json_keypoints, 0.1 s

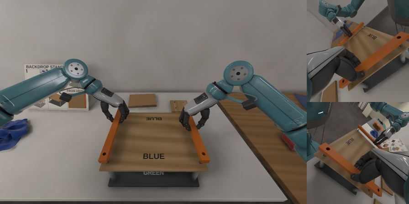R 486 -148 179, -2 -8 -100, 0 100 -8, 19, tips 15 28 124, 21 61 126, 4 62 125. L 529 148 175, -6 -2 -100, 1 100 -2, 19, tips 15 -30 124, 21 -63 125, 4 -64 125. Base. Head 0 36. Camera 185 0 508, 81 0 -58, 0 -100 0
{"right": {"points": [487.8, -139.2, 299.0, 485.6, -167.7, 180.9, 485.8, -129.0, 177.9], "thumb": [15.3, 27.9, 124.2], "index": [21.1, 61.4, 125.6], "middle": [3.8, 62.2, 125.0]}, "left": {"points": [536.6, 150.4, 294.5, 529.1, 167.4, 174.4, 528.7, 128.8, 175.2], "thumb": [15.0, -29.9, 123.9], "index": [20.8, -63.5, 125.0], "middle": [3.9, -63.5, 125.0]}, "base": [0.0, 0.0, 0.000], "head": [-0.001, 0.620]}

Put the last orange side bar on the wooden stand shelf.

{"right": {"points": [484.8, -139.1, 297.4, 482.2, -160.2, 178.7, 482.3, -136.2, 176.9], "thumb": [17.3, 47.4, 118.4], "index": [20.3, 47.7, 120.7], "middle": [4.1, 55.7, 122.3]}, "left": {"points": [534.4, 151.1, 293.1, 525.9, 160.5, 173.2, 525.6, 136.8, 173.7], "thumb": [15.7, -47.9, 118.0], "index": [20.3, -51.7, 121.1], "middle": [4.2, -55.9, 122.1]}, "base": [0.1, 0.3, 0.000]}
